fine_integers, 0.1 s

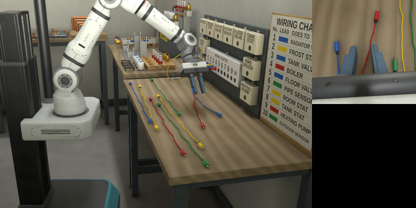R 628 -130 111, 20 -59 -78, -95 -32 0, 23. Base. Camera 417 -1463 526, 2 94 -33, 100 -2 0
62809,-12962,11138,21486,-15403,7521,2282,0,0,0

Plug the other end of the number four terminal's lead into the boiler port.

62988,-18263,8941,20024,-16611,7171,2282,16,0,-4
